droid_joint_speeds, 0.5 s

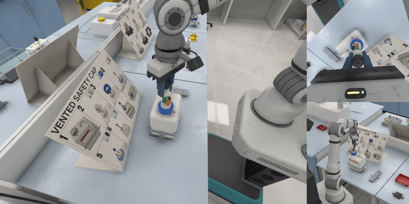R joints -33 14 104 0 61 50, 464 259 257, 0 0 -100, 31 95 0, 28. Torso joints 455. Base. Camera 344 571 582, 30 -58 -76, -89 -46 0

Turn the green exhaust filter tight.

[-0.01, 0.00, 0.00, -0.01, 0.00, 1.98, 0.82, 0.000, 0.000, 0.000, 0.000]
